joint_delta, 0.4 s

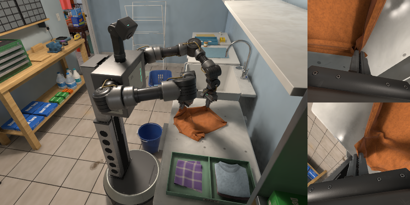R joints 100 -8 -106 94 -55 16 134, 395 124 945, -20 25 -95, 85 -44 -29, 3. L joints 100 22 -121 84 -68 13 9, 571 245 896, -5 6 -100, -61 79 8, 2. Torso joints 742. Base. Camera 498 -886 1713, -23 78 -58, 97 26 -4

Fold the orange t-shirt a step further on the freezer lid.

R495553485504526522436502 L497454487447474530487498 T499 B500500500
